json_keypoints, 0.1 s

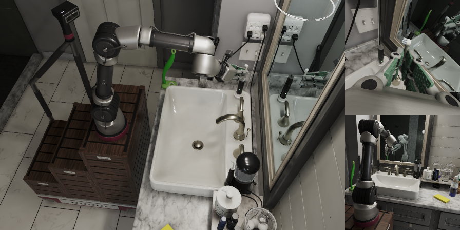R 895 1 1265, 69 46 -56, 59 -81 7, 8. Camera 729 -978 2226, -9 60 -80, 99 13 -1
{"arm": {"points": [811.7, -54.3, 1332.2, 886.2, 11.9, 1263.9, 902.8, -10.8, 1265.8]}}

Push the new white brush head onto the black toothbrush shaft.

{"arm": {"points": [832.0, -36.0, 1322.1, 909.1, 35.2, 1263.2, 921.3, 19.2, 1263.3]}}
